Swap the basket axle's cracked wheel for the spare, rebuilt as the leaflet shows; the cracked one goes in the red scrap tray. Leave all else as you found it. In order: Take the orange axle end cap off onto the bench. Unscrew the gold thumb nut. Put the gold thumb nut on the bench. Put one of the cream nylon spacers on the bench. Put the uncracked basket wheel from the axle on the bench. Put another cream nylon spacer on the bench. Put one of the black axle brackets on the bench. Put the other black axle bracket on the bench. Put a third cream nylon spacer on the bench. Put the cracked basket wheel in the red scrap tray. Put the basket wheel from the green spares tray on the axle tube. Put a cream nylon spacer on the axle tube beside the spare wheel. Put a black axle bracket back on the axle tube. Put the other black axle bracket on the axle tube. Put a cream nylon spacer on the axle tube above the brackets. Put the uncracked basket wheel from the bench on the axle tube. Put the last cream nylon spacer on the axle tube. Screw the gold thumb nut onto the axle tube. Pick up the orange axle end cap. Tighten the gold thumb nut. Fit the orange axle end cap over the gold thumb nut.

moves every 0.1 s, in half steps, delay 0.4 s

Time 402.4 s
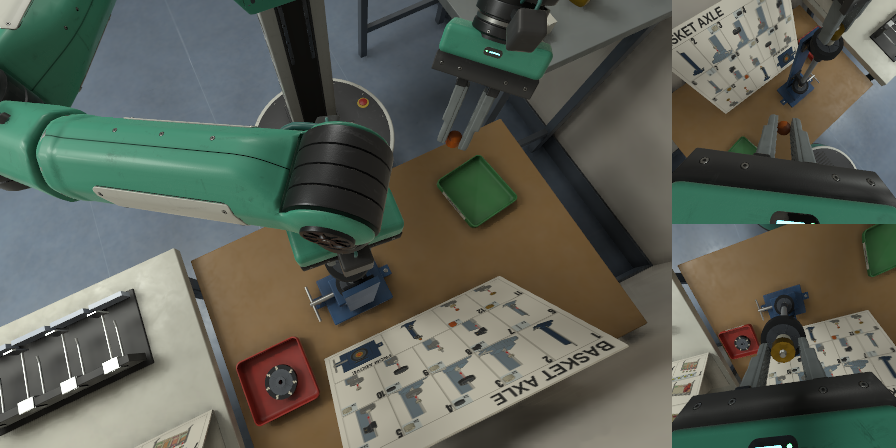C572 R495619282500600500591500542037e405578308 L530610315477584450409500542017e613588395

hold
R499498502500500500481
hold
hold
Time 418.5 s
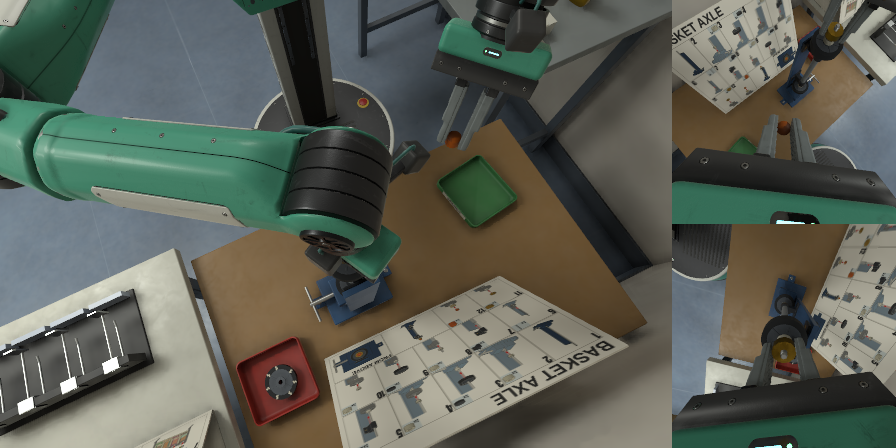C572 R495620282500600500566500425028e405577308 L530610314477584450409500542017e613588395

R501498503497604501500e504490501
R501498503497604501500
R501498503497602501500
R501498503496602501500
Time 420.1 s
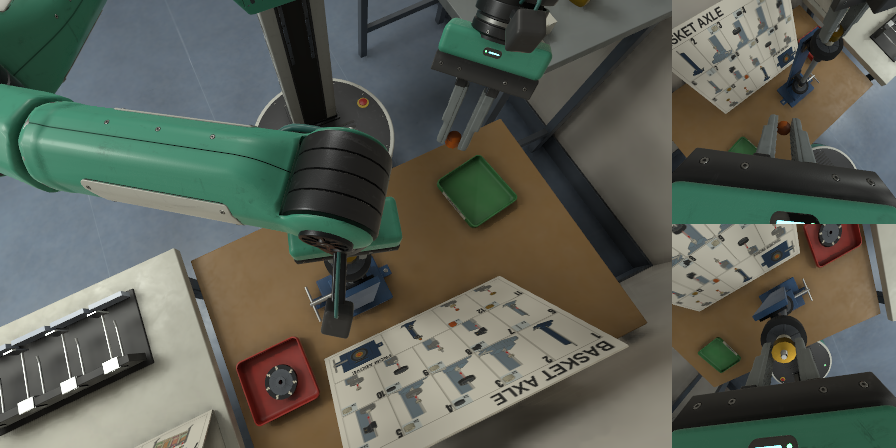C572 R495620282500600500401500488028e405572309 L530610314477584450409500542017e613588395

R499498504
hold
R497482501 L488498493
R497456501 L472498477
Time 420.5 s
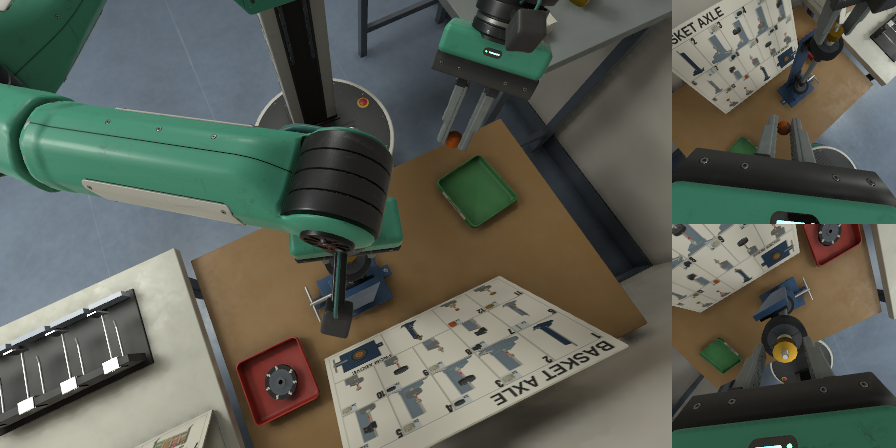C572 R495620282500600501401500489050e405572309 L530610315477584450409500542017e613588395

R487430502500496500500 L451498459
R467416503500490500500 L431498443
R435430502500480500500 L421498436
R406462502500470500500 L419498435
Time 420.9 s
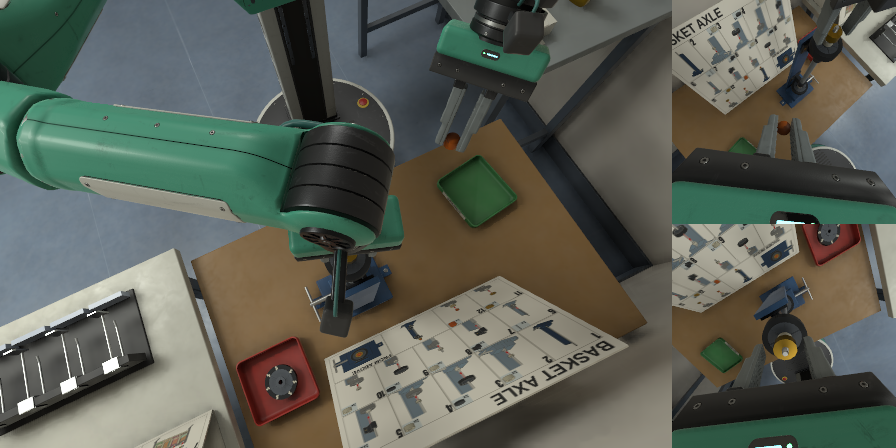C572 R495616282500600501401500490050e405570309 L527610312477584450409500542017e611588392

R389486503500464500500 L419498435
R384492503500462500500 L420498433
R386492504500462500500 L432498441
R387490502502462501500 L448498456
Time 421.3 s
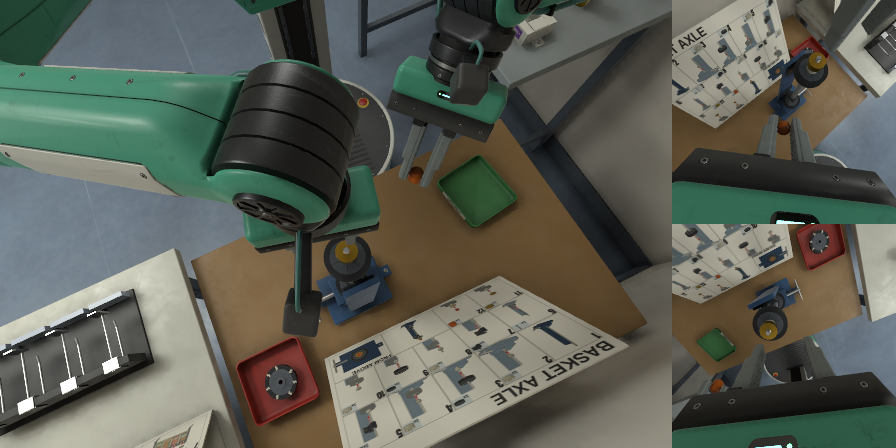C572 R483603282500600500403500476050e395565311 L513610299477584451409500542017e598587376

R388490504501462503500 L469496474
R390492505501464503500e419512537 L488496492
R402492505500468500500e430510536
R422492504500474500500e447510530
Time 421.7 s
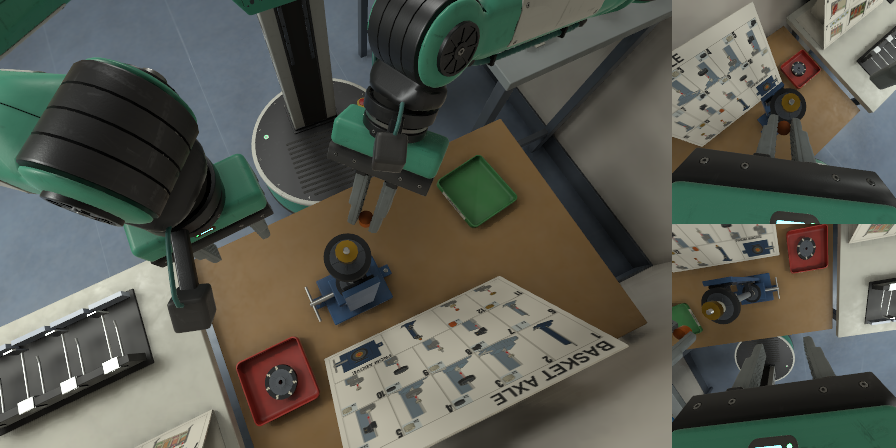C572 R458602281501600500414501449050e374569316 L498611286477584451409500542017e584586365

R450494503502482501500
hold
R499498502
hold
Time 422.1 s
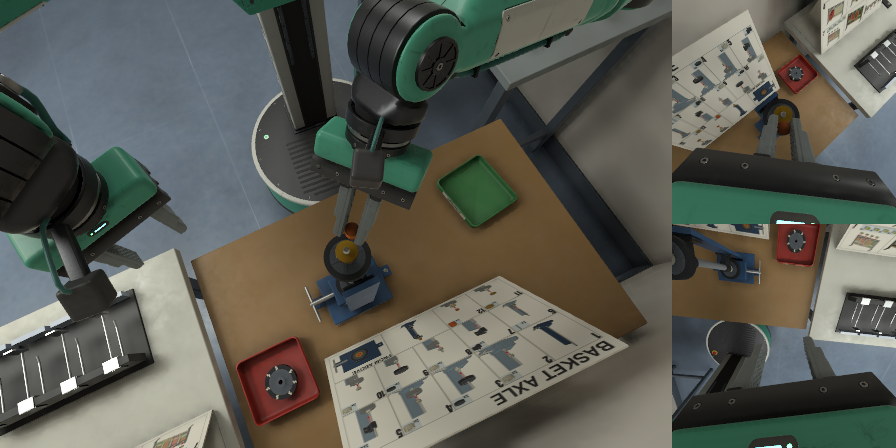C572 R437601282501600500428500431050e357571324 L496610284477584450409500542017e582586364

hold
hold
hold
hold
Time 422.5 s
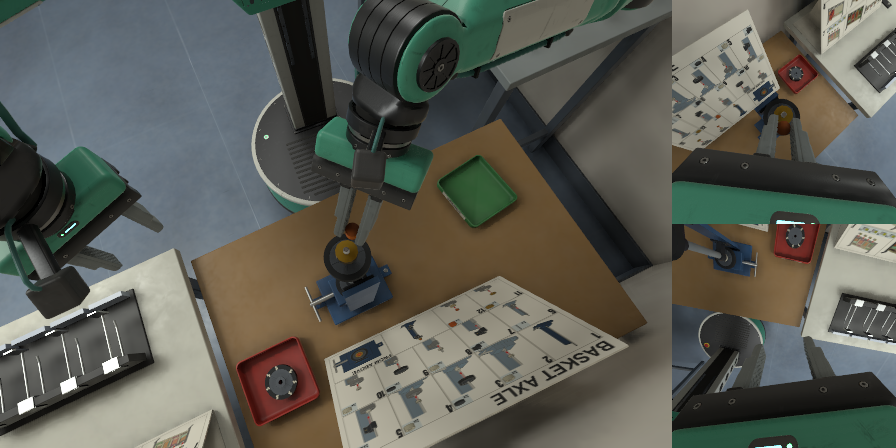C572 R434600281500600501431501428050e356571325 L496610284477584450409500542017e582586364

hold
L498498495
L493500485
L488502479
L490504481
L495506490
